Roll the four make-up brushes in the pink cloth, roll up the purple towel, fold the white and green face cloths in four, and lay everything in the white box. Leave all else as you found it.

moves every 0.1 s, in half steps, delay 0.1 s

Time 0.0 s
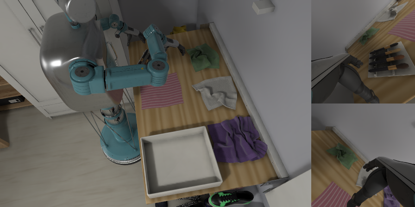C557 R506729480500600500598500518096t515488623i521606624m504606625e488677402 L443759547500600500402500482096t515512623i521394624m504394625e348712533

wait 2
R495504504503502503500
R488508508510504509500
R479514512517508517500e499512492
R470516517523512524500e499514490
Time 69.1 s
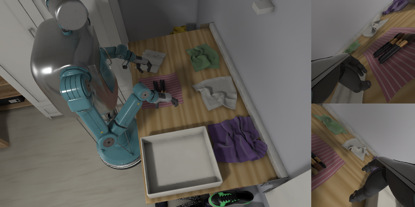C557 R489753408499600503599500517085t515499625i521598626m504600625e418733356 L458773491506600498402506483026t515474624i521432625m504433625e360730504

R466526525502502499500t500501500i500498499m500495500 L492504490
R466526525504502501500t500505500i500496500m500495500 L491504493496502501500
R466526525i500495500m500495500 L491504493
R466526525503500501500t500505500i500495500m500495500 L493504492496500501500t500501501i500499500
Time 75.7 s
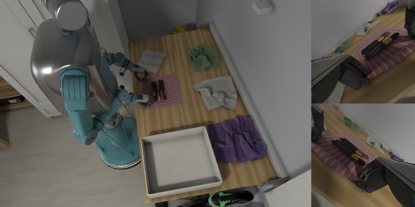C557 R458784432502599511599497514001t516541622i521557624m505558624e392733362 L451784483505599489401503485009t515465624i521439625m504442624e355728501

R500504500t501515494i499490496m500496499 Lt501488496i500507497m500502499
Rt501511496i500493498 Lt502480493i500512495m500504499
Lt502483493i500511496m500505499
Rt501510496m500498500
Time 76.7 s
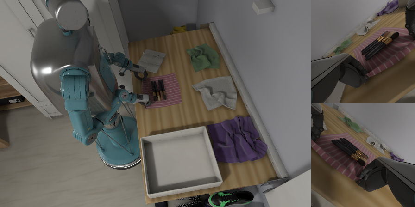C557 R458784432502599511599497514000t516542622i521557624m504556624e393733362 L451784483505599489401503485000t516457622i521443624m504446623e355728501

Rt502520491i499486494m500494498 Lt502482492i499513495m500505499
Rt503525488i499483493m500492497 Lt503477488i499517492m500507497
Ri499482493 Lt503476488
Rt503525487i500482492 Li500518492
Rt504526487i500482492m500492497 Lt503476488i500518492
Lm501505498
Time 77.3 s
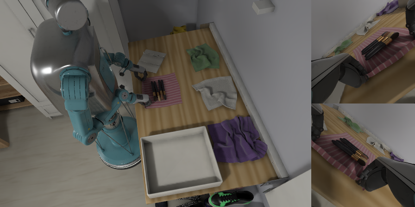C557 R458784432502599511599497514000t516542623i522556625m504555624e393733362 L451784483505599489401503485000t517456622i524444624m504449622e355728501

L500504500t502476488
R499504498i502481492 Lt503477488
Rt505526487 Li498519492
hold
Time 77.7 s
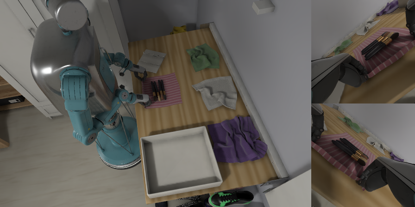C557 R458784432502599511599497514000t515544622i524555625m504554624e393733362 L451784483505599489401503485000t516455622i521443624m504449622e355728501

Ri493486493m501491496
Rt504524487i492488494 Lt503476488m500504498
Rt504524488
Ri495485493
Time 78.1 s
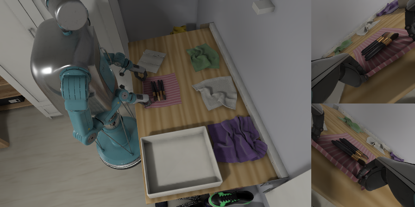C557 R458784433502599511599497514000t514545622i523553624m504554623e393733362 L452784483505599489401503485000t516455622i517442625m504449622e355728501

Ri498483492 Li503521491m501505498
Rt506524488
hold
R500504494i503481491 L498506505503500501500
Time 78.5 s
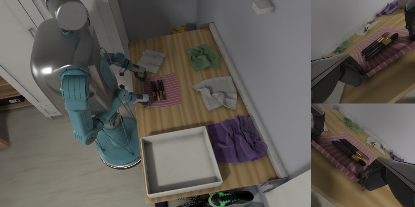C557 R458784433502599512599497514000t511545622i516555625m503554624e393733362 L452784483505599489401503485000t516455622i516443625m504450622e355728501

Lt503475487
Rt507525487
hold
hold
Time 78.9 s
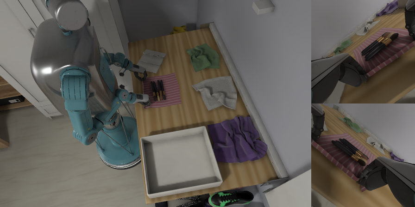C557 R458784433502599511599497514000t514545622i521554625m504554624e392733362 L452784483505599489401503485000t516455622i517442625m505449623e355728501

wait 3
R501498497 L499502504
R503494497498502501500 L501496504501502504500e507500519
R506486498499502503500e511502500 L504486505e512502521
R508478499497502503500e521504499 L506478504501502504500
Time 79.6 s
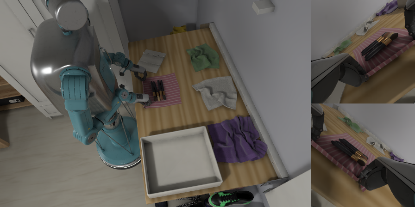C557 R458782433500599511599498513000t514545622i521554625m504554624e393733362 L452782483503599489401502486000t516455622i517442625m505449623e356729504

R510476499498500505500e528506496 L508476504502502506500
R512476498498500505500e529504498 L510476505503502508500
R515476499498500507500e526504501 L513474506501500508500
R516474498498500507500 L513476506499500509500
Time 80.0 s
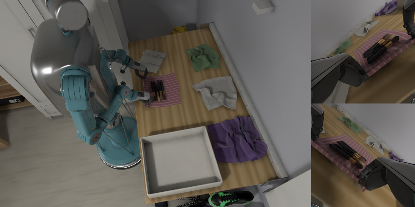C557 R460778433497599510599502513000t514545622i521554625m504554624e398734362 L453778483499599490401497487000t516455622i517442625m505449623e359730505

R518476496499500509500 L515476505501500508500
R518478496499500509500 L517478507501500508500
R520480495499500509500e532504508 L519480506499500509500e538510510
R520482497497500510500e539504503 L520482508499498509500e542510517
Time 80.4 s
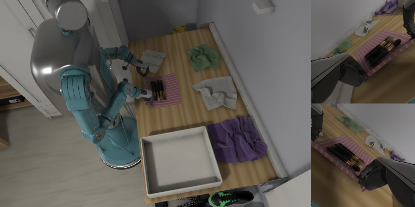C557 R463773433490599510599508513000t514545622i521554625m504554624e403735364 L456773483493599489401491487000t517455622i517442625m505449623e366732505

R524484496497500510500e546502503 L520484510501498510500e543508514
R524486496497500510500e546500503 L522486509501500510500
R527488497497500510500e547500502 L526488508500500511500
R528490496498500511500e548498504 L528490507500500511500
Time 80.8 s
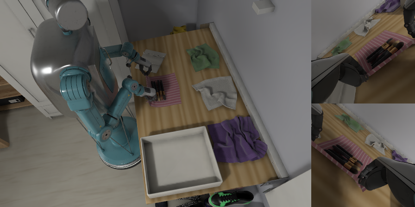C557 R468770434483598508598516513000t514545622i521554625m504554624e412735366 L461770484485598488402483487000t517455622i517442625m505449623e375734507

R530492496498500511500e548496504 L528492507500500511500
R531492497498500511500e548494504 L528492507500500513500e553502513
R531494497498500511500e548494504 L528494507500500513500e555500518
R531498497498500511500e546492505 L529498509500500513500e553498517
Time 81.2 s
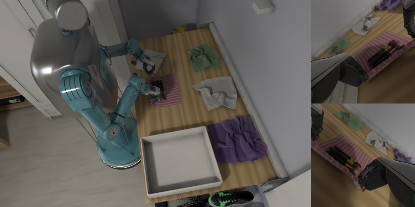C557 R472769434476597507596523513000t514545622i521554625m504554624e422734367 L466769484478597487404476488000t517455622i517442625m505449623e386735508

R528502496498500511500e544492503 L528502507500498511500e548498508
R529502498498502511500e542490504 L526504508500498511500
R529506498498502511500e542488504 L526506508500500511500
R529510498498500511500e539488503 L528508507500500513500e546492511
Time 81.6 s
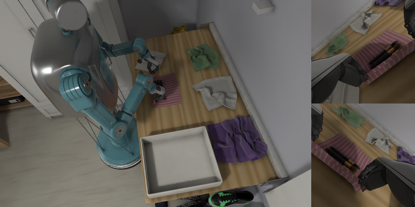C557 R478769434467594507594532512000t514545622i521554625m504554624e431732369 L471770485470594486406469488000t517455622i517442625m505449623e395734509

R528514496498500511500e537488504 L528512507500500513500e546490515
R527514497498500511500e536488504 L526514508500500513500e543490514
R525514498497500510500e531488508 L524514508500500511500
R525514498497500510500e525490510 L522514509500500511500
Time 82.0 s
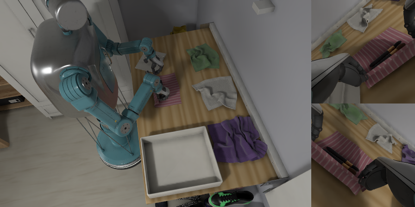C557 R482772435460591505591539512000t514545622i521554625m504554624e437730370 L476772485462591485409460488000t517455622i517442625m505449623e404732511

R523516498498500511500e527490510 L520516508500498511500
R520518497498500511500e527488505 L519520506500498511500e532490508
R520520495499500509500e527488503 L519522506500500511500e533486514
R518520496499500509500e524488502 L515522507499500509500e529486511
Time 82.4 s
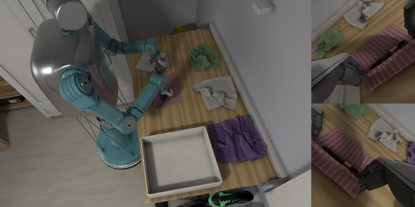C557 R487776435452588504588547511000t514545622i521554625m504554624e443728372 L480776485454588484413452489000t517454622i517442625m505449623e411730512

R515520495498500507500 L511518507501500508500e521492505
R513514495498500505500 L509514507
R507510495 L506508506501500502500
hold
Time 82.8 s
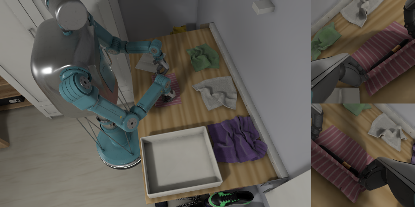C557 R488778435449586504586550511000t514545622i521554625m504555624e445727373 L482779485452586483414450489000t517454622i517442625m505449623e414729512

hold
hold
hold
hold
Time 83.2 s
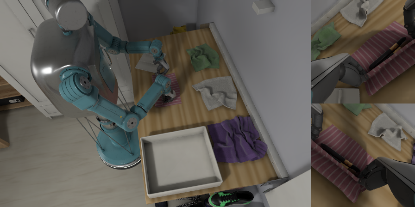C557 R488779435449586504586550511000t514545622i521554625m504555624e445727373 L482779485452586483414450489000t517454622i517442625m505449623e414729512

hold
hold
R505500496 L502500506
R509500497 L506500506
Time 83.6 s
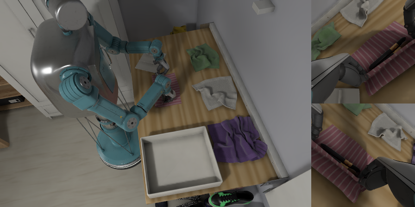C557 R488779435449586504586550511000t514545622i521554625m504555624e445727374 L482779486452586483414450489000t517454622i517442625m505449623e414729512

R514500497499500498500 L511500507502498499500
R516500496501500496500 L513500508503498497500e508492510
R516500498 L515500507502500495500
R516500498500498494500 L513500508502500495500
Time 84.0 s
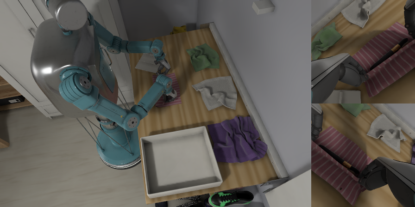C557 R491778436451587504587548511000t514545622i521554625m504555624e446726374 L484779486454587484413452488000t517454622i517442625m505449623e416728512

R516502498500498494500 L513500508502500495500
R516502496500500494500 L515500507502500493500
R516502498499500492500 L515502507501500491500
R516504498500500489500 L513504508501500491500
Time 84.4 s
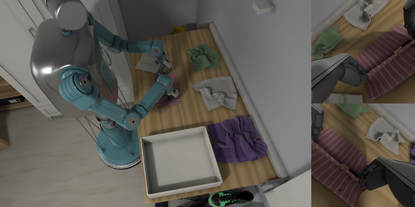C557 R494779436455589504589544512000t514545622i521554625m504554624e447726375 L488779486458589484411456488000t517454622i517442625m505449623e417728513

R515506499500500489500 L512506509503500490500
R512506498500500489500 L512506509504500488500
R509508497502500487500 L509508507503500486500
R509510497502500487500 L506510506502500487500
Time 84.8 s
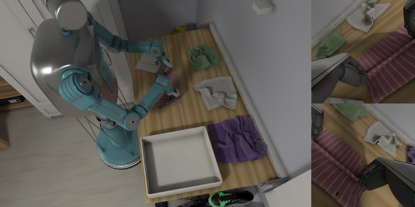C557 R497780437462592506592537513000t514545622i521554625m504554624e446726374 L490780487465593485408463487000t517454622i517442625m505449623e415728513

R505512496500500489500 L504512505502500489500
R505510496499500492500 L504510505
R502506495500500494500 L502506506502500495500
hold
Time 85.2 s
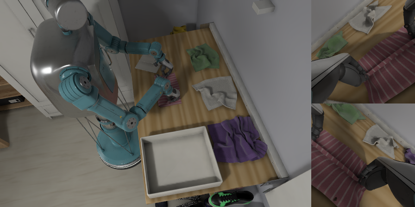C557 R498782437468595507594531513000t514545622i521554625m504554624e444727373 L491782487471595486406469487000t517455622i517442625m505449623e413729513

hold
hold
hold
R500500500500500500500 L500500500500500500500
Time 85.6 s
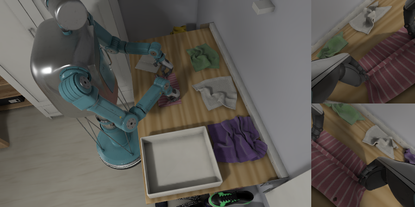C557 R498782437468595507594531513000t514545622i521554625m504554624e444727373 L491782487471595486406469487000t517455622i517442625m505449623e413729513

hold
hold
hold
Rt505523488i498483492m501491496 Lt502478488
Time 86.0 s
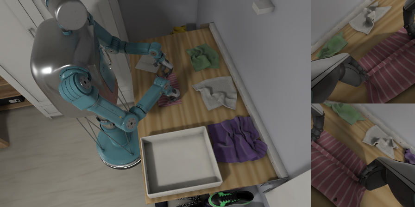C557 R498782437468595507594531513000t514545622i521554625m504554624e444727373 L491782487471595486406469487000t517455622i517442625m505449623e413729513

Rt503511495i499492496m501497498 Lt501489495i503514495m500499500
Rt501494500i498503499m500505500 Lt499506501i503502499m500491502
Rt499485502i496511501m500509501 Lt498515502i502495500m499488502
Rt501483503i498510501m500509501 Lt497516502i502494500m499488502
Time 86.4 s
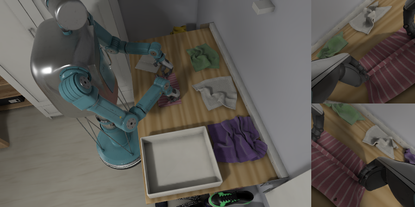C557 R498782437468595507594531513002t515541622i522557624m504558624e444727373 L491782487471595486406469487002t517460623i520443625m504442624e413729513

Ri499508501m500506501 Lt498513502i502493501m500494501
Rt500495501i499503501m500502501 Lt499504501i501497501
Rt500499500
Rt500501500i500499500m500499500
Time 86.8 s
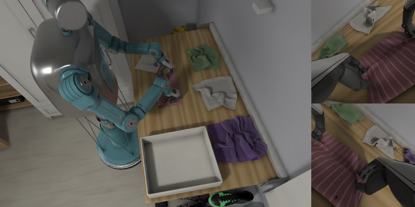C557 R498782437468595507594531513020t515529624i521564626m504564626e444727373 L491782487471595486406469487019t515471625i521436626m504436625e413729513

hold
hold
hold
hold
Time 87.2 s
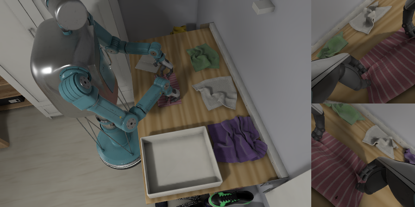C557 R498782437468595507594531513018t515530624i521563625m504563626e444727373 L491782487471595486406469487019t515470625i521436626m504436625e413729513

R499500503498500501500
hold
hold
hold
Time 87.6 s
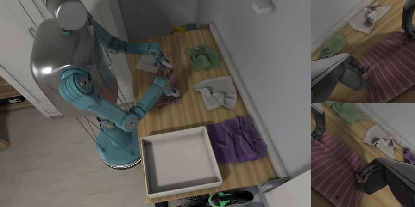C557 R497782437468595506594531513018t515530624i521563625m504563626e444727373 L491782487471595486406469487019t515470625i521436626m504436625e413729513

hold
R503496497t500499500i500501500m500501500 L501496504
R506492494t500498500i500502500m500502500 L503492508t500501500i500499500m500499500
R508486493i500502500 L505486507t500502500i500498500m500498500
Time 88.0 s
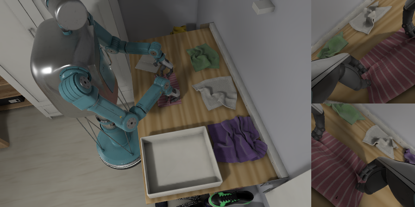C557 R498781437468595506594531513020t515529624i521564625m504564626e445727373 L491781488471595486406469487019t515470625i521436626m504436625e413729513

R505482496t500498500i500502500m500502500 L504482505t500501500i500499500m500499500
R501480497501502497500t500497500i500503500m500503500 L503478501499498498500t500504500i500496500m500496500
R499480498504502494500i500502500 L500478500498498494500t500501500i500499500m500499500
R497480499507502491500t500495500i500505500m500505500 L497480499495498491500t500506500i500494500m500494500
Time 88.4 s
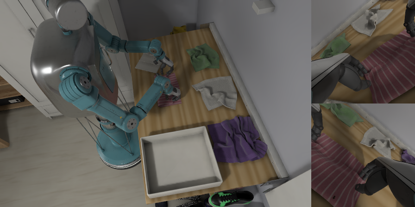C557 R499777436471595508595528513026t515526625i521567625m504568626e445727371 L492777488474595485405472487025t515473625i521433626m504433625e413729514

R498480501509502490500t500498500i500502500m500502500 L497482499494498489500t501501500i500499500m500499500
R496484501509502490500t500493500i500507500m500506500 L497484499493498487500t501506500i500494500m500494500
R498486501509502488500t500498500i500502500m500502500 L496486499493498487500t500501500i500500499m500499500
R496490501507502489500t500493500i500506500m500506500 L495488498496498489500t500506500i500494500m500494500
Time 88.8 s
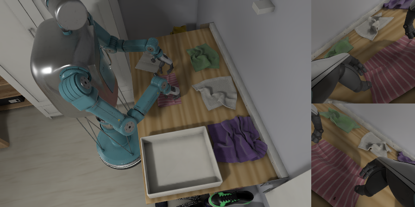C557 R498774436477596514597521513036t515521625i521573625m504572626e441728368 L492774488482596480403479486033t515477625i521429626m504429625e408730516

R494490502507502491500t501499500i500501500m500501500 L495492498496498489500t500501500i500499500m500499500
R492494503507500491500t501493500i500506500m500506500 L496492495496500489500t500506500i500494500m500494500
R491494503507500489500t500499500i500501500m500501500 L494492494496500489500t500501500i500499500m500499500
R489494504505502490500t500493500i500506500m500507500 L490492491496498489500t500507500i500494500m500494500
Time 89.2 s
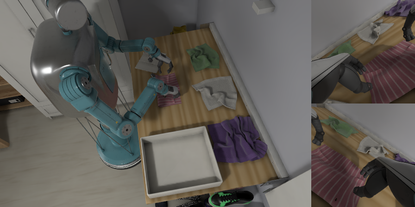C557 R497772437484597519598513513045t515517625i521577625m504577626e438729365 L491772487490597478402486486041t515481625i521425626m504424625e403731516

R489494504506502492500t500499500i500501500m500501500 L488494491496498489500t500501500i500499500m500499500
R487496505507500491500t500493500i500507500m500507500 L488496491497500491500t500506500i500494500m500494500
R485496505507500489500t500499500i500502500m500501500 L490496489497500491500t500501500i500499500m500499500
R484496508507500489500t500493500i500507500m500506500 L486496486496500489500t500506500i500494500m500494500
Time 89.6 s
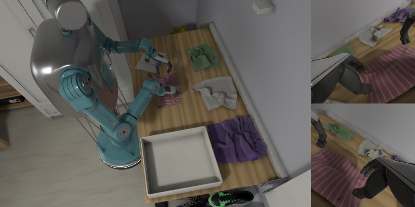C557 R495771438491597524599506513055t515512625i521582625m504582626e433731363 L489771485497597475401493486050t515485625i521421626m504420625e398732516

R484496508505500490500t500498500i500501500m500501500 L485496486496500489500t500502500i500499500m500499500
R481498507506500492500t500493500i500506500m500507500 L483498487496500489500t500507500i500494500m500494500
R481498507507500489500t500498500i500502500m500502500 L484498485496500489500t500502500i500498500m500499500
R479498507507500489500t500493500i500507500m500507500 L483498483498500488500t500507500i500493500m500494500
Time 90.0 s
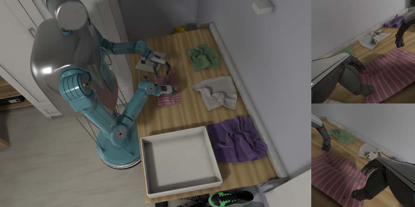C557 R491770440500596528599497513064t515507625i521586625m504587626e428732362 L486770481506596472401502486059t515490625i521416626m504416625e391733515

R480498509505500490500t500497500i500503500m500503500 L481498483498500488500t500503500i500497500m500498500
R482500509506498492500t500492500i500507500m500508500 L485500486497500491500t500508500i500493500m500492500
R486500507504498494500t500492500i500507500m500508500 L488500490497502492500t500510500i500490500m500490500
R492500503
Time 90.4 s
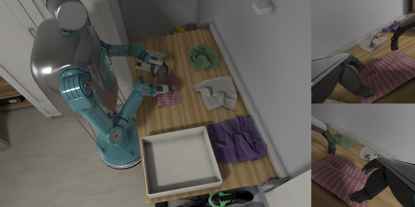C557 R488770442504595531599491513079t515500625i521593626m504594626e423733360 L483770479512595471401508486074t515498625i521408626m504408626e385733514

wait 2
L500500500
hold
R499504503 L501502496
R498508507501502502500 L499508492
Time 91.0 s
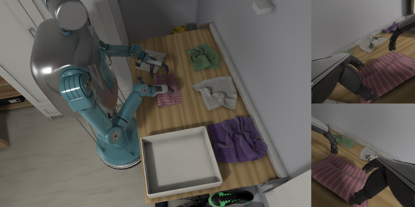C557 R488770442504595532599491513086t515496625i521596626m504597626e423733361 L483770478512595471401509487084t515503625i521403626m504404625e384733514

R495516515 L499516485499500503500t501501500i500499500
R492522518499502504500t500506501i500496501m500498500e502502516 L497524480499502504500t501496501i499502501m500502500
R492524520499502504500t501500500i499500500m500501500 L498524477499502504500t500500499i500501500m500501500
R493524517t500505501i500497501m500499500 L499524479t500498500i500502500m500501500
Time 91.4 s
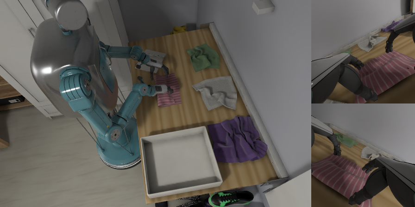C557 R486773445503595532599493512082t515499625i521595626m504596626e423733364 L482773475510595471401507487083t515502625i521403626m504404625e385734511

R494524513499502503500t500510501i500493501m500497500 L499524485499502503500t500491501i500506501m500503500
R496522506t500516501i500490501m500494500 L499524492t500501500i500499500m500499500
R501520502t501514500i500491500 L499520498500500500500t500497500i499500500m500501500
R500520500t500491498i500507498m500502499 L500520500t500493500i500503500m500502500
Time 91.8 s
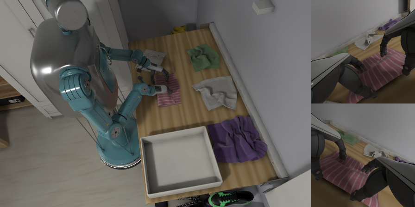C557 R485778447502595531599495511065t515510626i521587627m504593626e422734366 L482778472508595470401505488077t515498626i521406627m504405626e385734510

R499520498 L500520500t500488501i500507501m500504500
R500518500 L500518500t500505499i500498499m500498500
R500516500 L500514500
R500512500 L500510500
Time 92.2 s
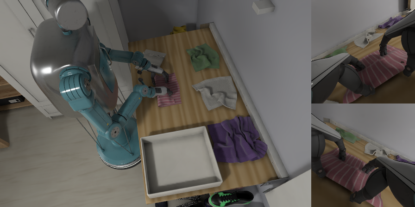C557 R485782447502595531599495511081t515499624i521595625m504596625e421734367 L482782472509595470401505488072t515494626i521408626m504407626e385734509

Rt500499500 L500506500t500505499
R500502500 L500504500
Rm500500501
hold
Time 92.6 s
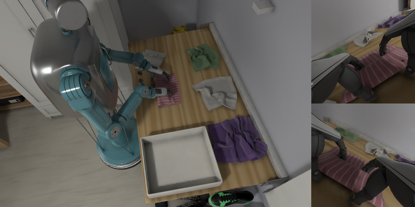C557 R485783447502595531599495511083t515498624i521595625m504596625e421734367 L482783472509595470401505488082t515502624i521404625m504404625e385734509

hold
hold
Rt500502501i500497501 Lt500497500i500501500
R503500501t500507501i500495501m500498500 L503500501t500493501i500504501m500502500
Rt500511501i500492501m500497500 Lt500499500i500501500m500500499
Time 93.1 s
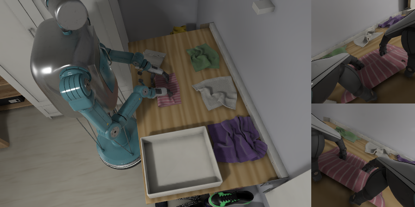C557 R485783447502595531599495511082t515498625i521594625m504597626e421734367 L482783472509595470401505488081t515501624i521405625m504404625e385734509

R504500501501498502500t500508500i500495500 L503500501t500496500i500502500m500502500
Rt500507500i500495500m500498500 L503500501499500503500t500493500i500504500m500503500
R502502499t500507500i500494500m500497500
R502502499t500507500i500494500m500496500 L503500501t500491500i500506500m500505500
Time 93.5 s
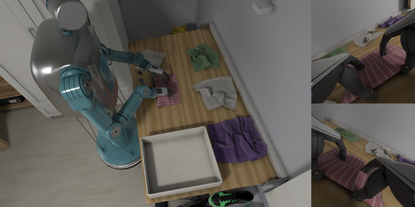C557 R486783447501595531599495512068t515507625i521589626m504593626e422734367 L483783473508595470401504488070t515493625i521410626m504407625e386734509

R503502501501500502500t500507500i500493500m500496500 L503500501501502502500t500491500i500507500m500505500
R503502501t500507500 L504500501t500492500i500506500m500505500
R503502501499500504500i499493500m500496500 L504500501499500503500t500492500i500506500m500506500
R503502501498500505500t500507499i499493500 L504500499499500504500i500507500
